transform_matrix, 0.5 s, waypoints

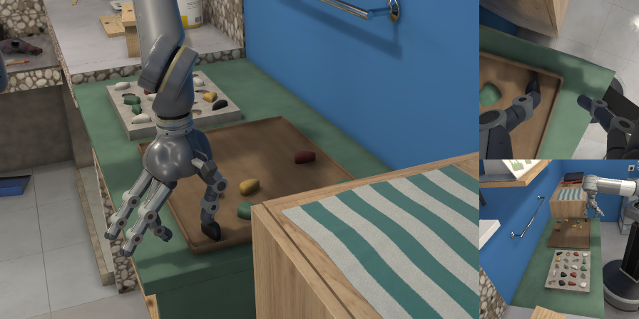R 127 -475 55, 1 0 -100, -88 47 -1, 59, tips 0 -42 176, 30 124 157, 0 40 178, -30 124 157. Base. Camera -622 -1006 628, 78 44 -45, 46 -88 -5
matrix: -0.472 -0.882 0.008 0.127 -0.882 0.472 -0.004 -0.475 0.000 -0.009 -1.000 0.055; gripper: 0.059; thumb: 0.000 -0.042 0.176; index: 0.030 0.124 0.157; middle: 0.000 0.040 0.178; ring: -0.030 0.124 0.157
base: 0.000 0.000 0.000

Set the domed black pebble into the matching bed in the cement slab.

matrix: -0.471 -0.882 0.005 0.176 -0.882 0.471 -0.003 -0.500 0.000 -0.005 -1.000 0.056; gripper: 0.060; thumb: 0.000 -0.043 0.176
